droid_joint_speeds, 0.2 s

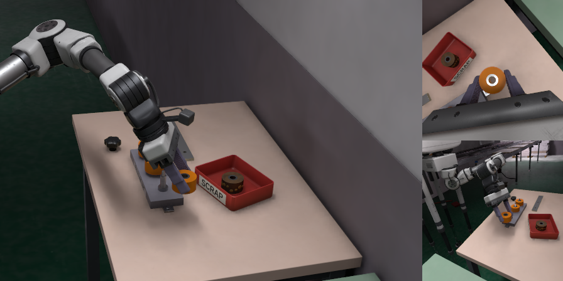R joints -38 106 80 117 98 74 -60, 732 -210 107, 48 -22 -85, -40 -92 1, 50. Torso joints 540. Camera 330 -1386 882, 32 82 -48, 94 -33 5

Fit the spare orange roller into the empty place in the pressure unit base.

[-0.51, 0.05, -0.19, 0.27, -0.09, 0.13, -0.20, 0.64, 0.000]
